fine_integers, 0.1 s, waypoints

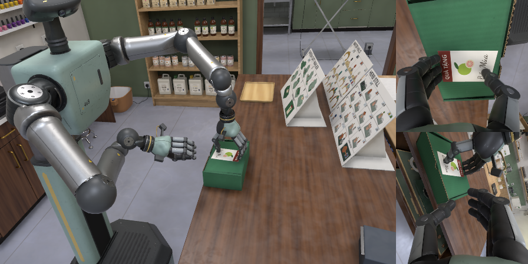R 479 -22 157, 82 34 -46, 55 -25 79, 24, tips 0 -22 145, 23 19 146, 0 20 146, -23 19 147. L 609 100 94, 2 -1 -100, -97 22 -3, 79, tips 0 49 145, 23 -49 147, 0 -48 147, -23 -48 146. Base. Camera 761 -896 819, -23 82 -53, 97 22 -8
47888,-2192,15696,17660,16492,13710,2355,0,-2159,14487,2303,1925,14643,0,1966,14650,-2303,1946,14652,60929,9998,9397,-19473,24468,-344,7893,0,4858,14534,2303,-4880,14669,0,-4805,14655,-2303,-4827,14629,0,0,0

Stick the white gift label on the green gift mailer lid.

47835,-4252,16696,17681,16386,13914,5510,0,-3835,14498,2303,3712,14650,0,3694,14653,-2303,3734,14658,59623,15854,13397,-17300,26026,-1393,10929,0,6462,14456,2303,-6274,14697,0,-6255,14679,-2303,-6257,14652,-23,10,-7
